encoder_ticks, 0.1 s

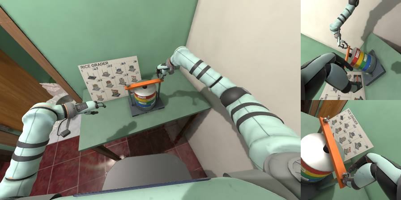R joints 60 37 -40 76 89 -78 15, 600 -122 246, 0 1 -100, 71 70 1, 6, tips 12 26 104, 13 53 105, 6 38 53. L joints 2 38 5 129 93 -80 -18, 391 219 236, 38 -20 -90, -40 84 -36, 22, tips 13 -15 104, 13 -64 105, 6 -37 63. Torso joints 329. Base. Head -5 49. Camera 95 -6 671, 61 -6 -79, -9 -100 1
2735,2472,1595,2909,3062,1166,2220,6,12,26,104,13,53,105,6,38,53,2074,2477,2100,3518,3109,1143,1842,22,13,-15,104,13,-64,105,6,-37,63,329,0,0,2048,1986,2611

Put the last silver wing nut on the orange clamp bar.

2736,2470,1595,2907,3061,1166,2219,10,11,23,104,13,56,106,6,38,53,2074,2477,2100,3517,3109,1143,1842,23,13,-15,104,13,-64,105,6,-37,63,329,0,0,2048,1986,2611
